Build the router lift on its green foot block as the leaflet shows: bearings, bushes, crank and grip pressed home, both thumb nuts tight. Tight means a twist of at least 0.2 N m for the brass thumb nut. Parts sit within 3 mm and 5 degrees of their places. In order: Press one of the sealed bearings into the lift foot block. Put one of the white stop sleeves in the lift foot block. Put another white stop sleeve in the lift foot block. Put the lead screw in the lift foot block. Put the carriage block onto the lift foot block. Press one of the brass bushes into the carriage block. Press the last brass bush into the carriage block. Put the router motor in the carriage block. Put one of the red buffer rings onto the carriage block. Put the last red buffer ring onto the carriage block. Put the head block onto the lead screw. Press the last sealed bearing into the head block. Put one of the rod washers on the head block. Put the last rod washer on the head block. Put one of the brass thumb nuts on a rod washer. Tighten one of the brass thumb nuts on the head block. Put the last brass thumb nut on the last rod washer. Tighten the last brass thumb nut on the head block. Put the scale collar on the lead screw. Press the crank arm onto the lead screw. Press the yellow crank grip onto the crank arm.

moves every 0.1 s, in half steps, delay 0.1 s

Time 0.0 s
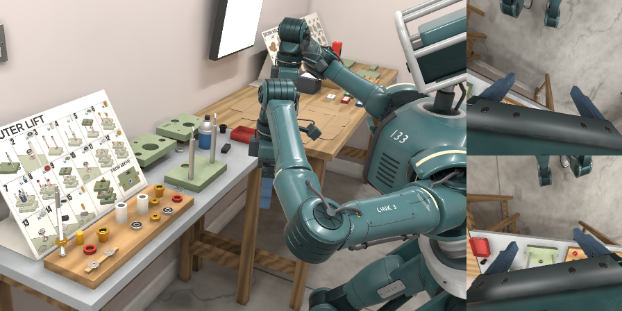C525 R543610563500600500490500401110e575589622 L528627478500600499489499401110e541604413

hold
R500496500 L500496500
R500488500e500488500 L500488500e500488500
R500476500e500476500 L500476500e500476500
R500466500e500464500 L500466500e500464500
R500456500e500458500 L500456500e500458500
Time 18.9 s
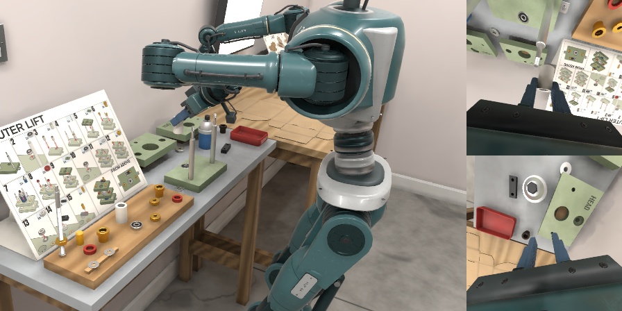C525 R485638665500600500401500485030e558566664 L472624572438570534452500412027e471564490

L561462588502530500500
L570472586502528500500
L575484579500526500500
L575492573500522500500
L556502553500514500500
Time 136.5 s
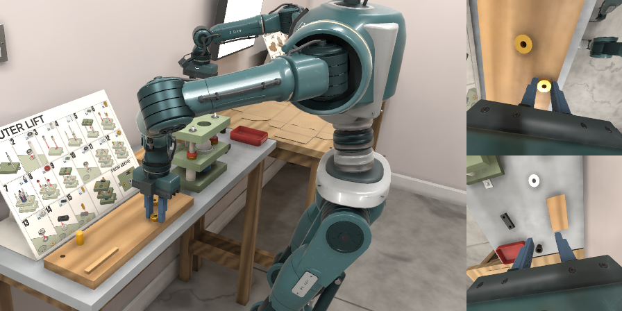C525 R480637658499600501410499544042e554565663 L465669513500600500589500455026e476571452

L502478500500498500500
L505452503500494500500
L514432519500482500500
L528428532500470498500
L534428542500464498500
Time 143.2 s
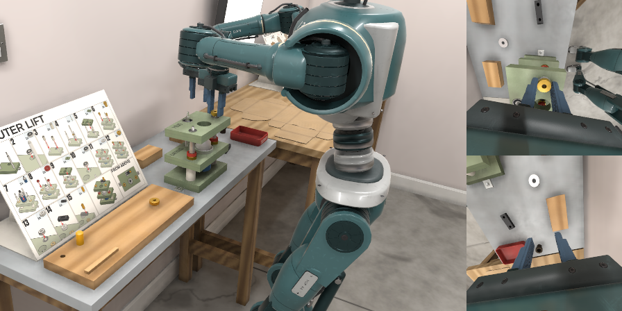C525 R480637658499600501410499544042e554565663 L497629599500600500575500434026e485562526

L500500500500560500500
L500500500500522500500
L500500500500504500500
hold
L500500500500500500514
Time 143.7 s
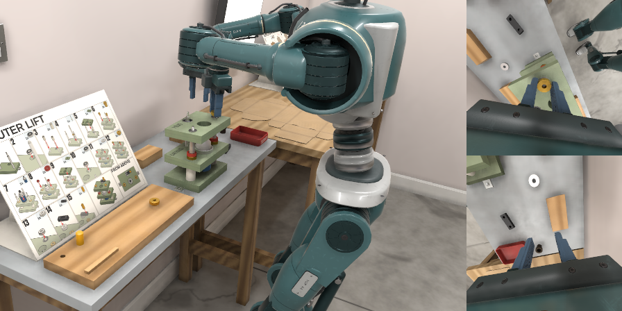C525 R480637658499600501410499544042e554565663 L497629599500600501538500407026e485562526

L500500500500500500511
hold
hold
hold
L497500505
L492500511
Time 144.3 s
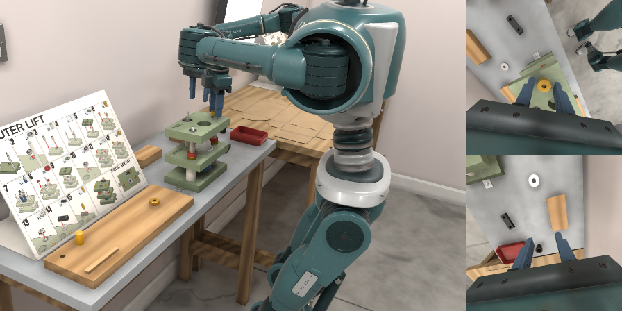C525 R480637658499600501410499544042e554565663 L497629599500600500538500407037e485562526

L479502502
L466502495
L462500504
L473500523
L484500536
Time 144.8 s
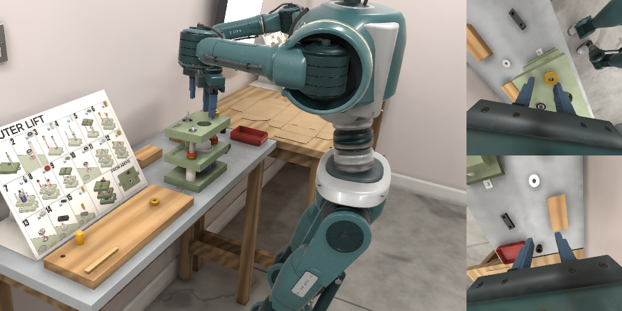C525 R480637658499600501410499544042e554565663 L491629600501600500538500407038e486562527

L494500538
L512500529
L532500523e520518523
L538502514e514550509
L525502505e510552502
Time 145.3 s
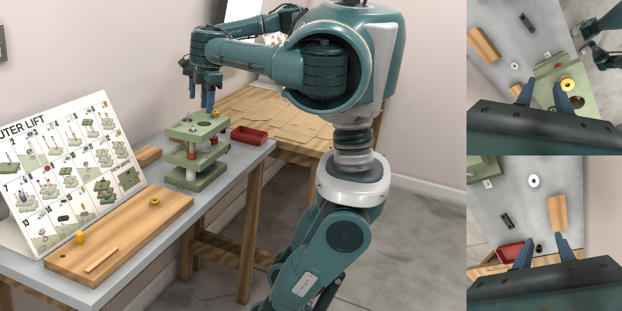C525 R480638658499600501410499544042e554565663 L491630608500600500538500407036e492564534

Le504528499
hold
hold
L486502491
L468502485
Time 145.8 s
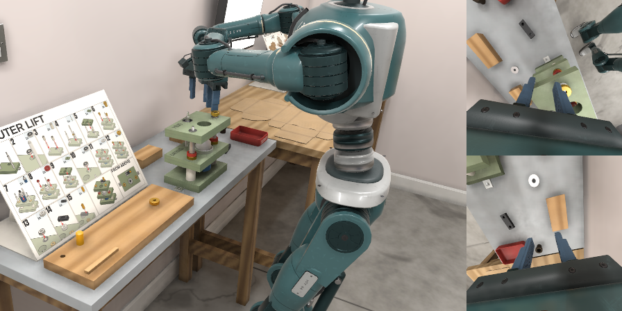C525 R480637658499600501410499544042e554565663 L494629609500600501538501407036e493571534

L463502472
L475502462
L501502447498500500500
L524500444
L543500470
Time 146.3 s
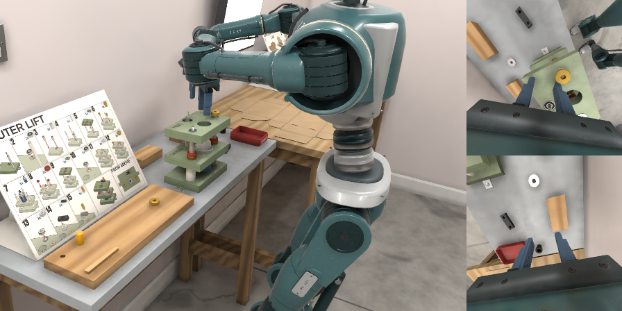C525 R480637658499600501410499544042e554565663 L489630602500600501538501407037e487571527

L549500500
L535500509
L513500505
hold
hold
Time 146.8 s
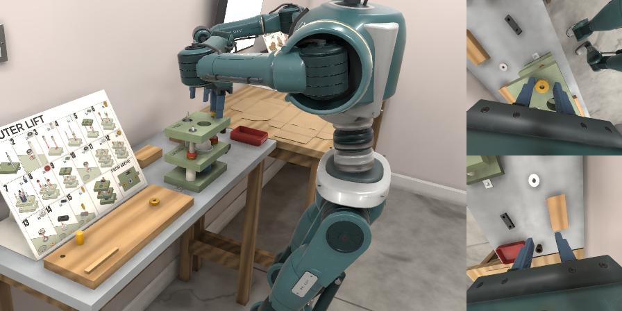C525 R480637658499600501410499544042e554565663 L498629599500600500538500407037e486572525

L501500496
L505500495
L518502500
L534502505
L538502494
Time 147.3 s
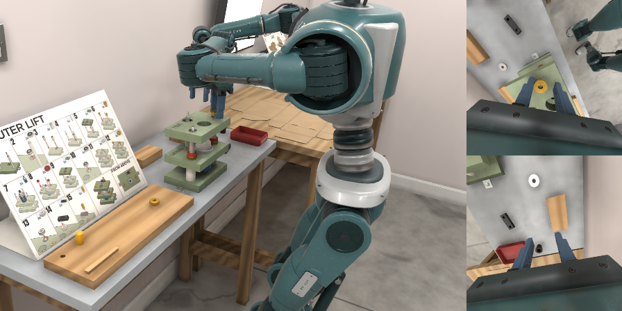C525 R480637658499600501410499544042e554565663 L499630598500600501538501408038e486572525

L530500476
L515500466
L505500464
L488500471
L468500477
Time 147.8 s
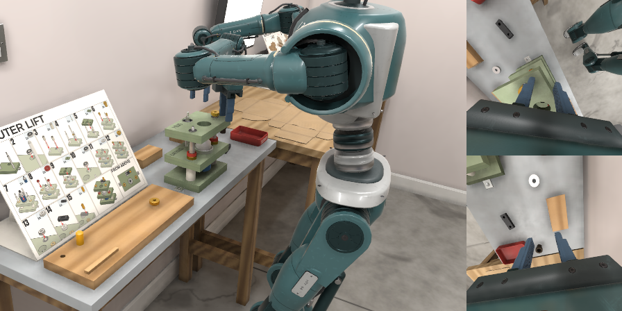C525 R480637658499600501410499544042e554565663 L505630593500600501538501407037e484573521

L457500483
L453500488
L462500506
L475500523
L487500534
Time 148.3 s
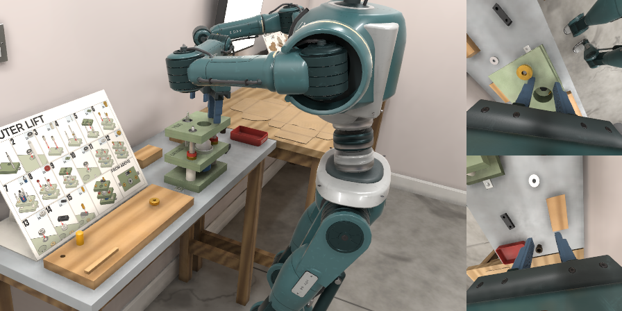C525 R480637658499600501410499544042e554565663 L496630589500600500538500407036e480573516

L494500538
L513500533
L535500526
L549500520
L549500512
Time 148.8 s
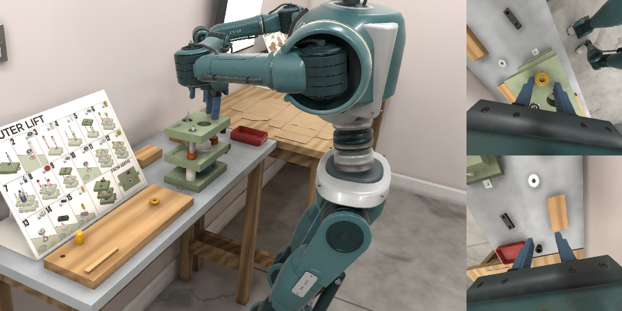C525 R480638658499600501410499544042e554565663 L496630597500600500538500408038e485572523

L540500494
L528500475e491512484
L516500464
L507502465
L490502471
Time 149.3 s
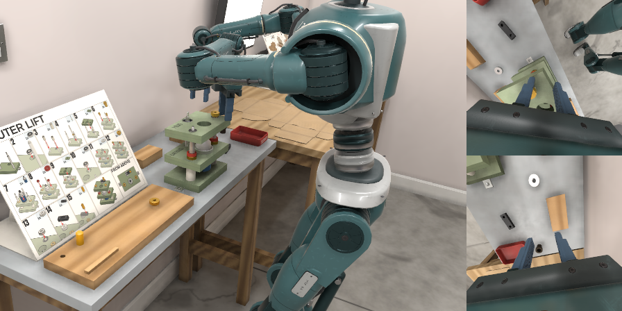C525 R480637658499600501410499544042e554565663 L505630595500600501538501407037e484574523

L468502475
L454500478
L450500487
L464500507
L475500523
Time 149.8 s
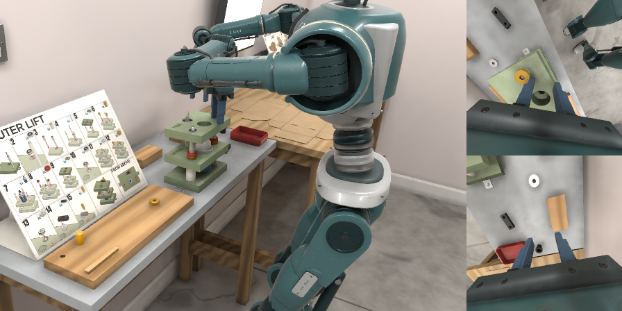C525 R480637658499600501410499544042e554565663 L498630589501600500537500407036e481574516

L487500534
L492500537
L513500533
L535500526
L549500520
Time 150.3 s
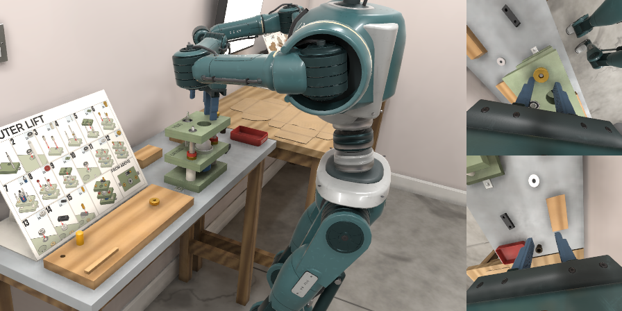C525 R480637658499600501410499544042e554565663 L494630596500600500538500408038e484572522

L549500512
L540500494
L528500475
L515500466
L505502464
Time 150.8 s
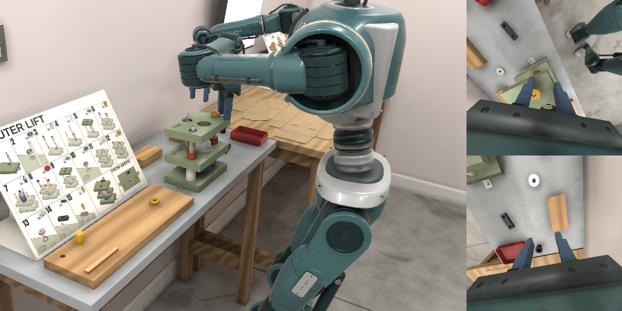C525 R480637658499600501410499544042e554565663 L504630597500600501538501407038e485573524

L488502469
L468502475
L453500480
L451500488
L462500504
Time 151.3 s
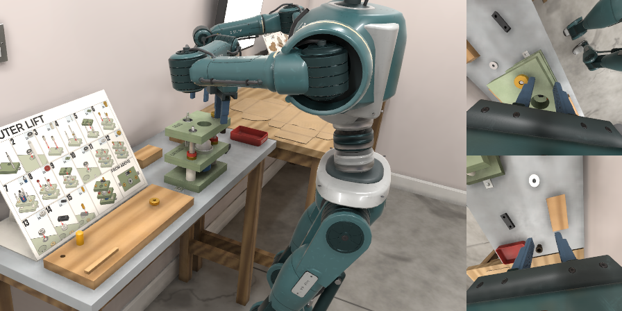C525 R480637658499600501410499544042e554565663 L500630590501600500537500407037e481573517

L472500525
L484500536
L492500537
L514500532
L532500525
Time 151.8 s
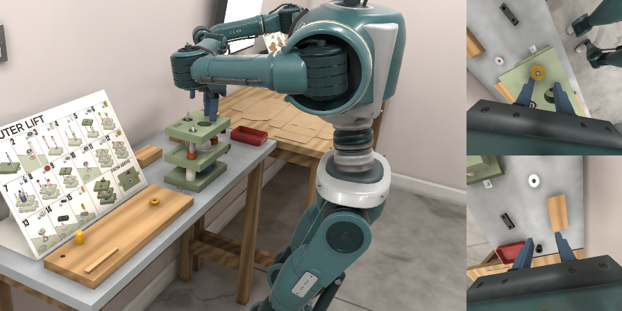C525 R480637658499600501410499544042e554565663 L493630595500600500538500408037e483572521

L530500523
L517500518
L500500508
hold
hold
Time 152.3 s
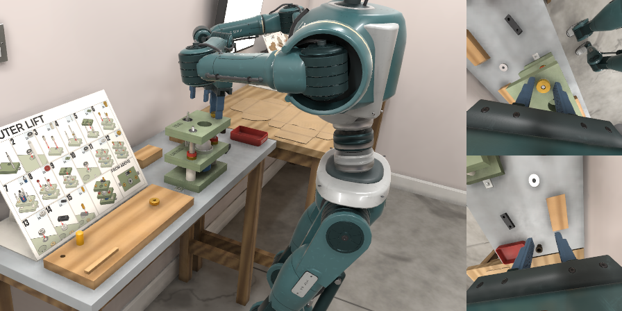C525 R480637658499600501410499544042e554565663 L497630599500600500538500407037e486572525

hold
L502500500500500500481
L500500500
hold
hold
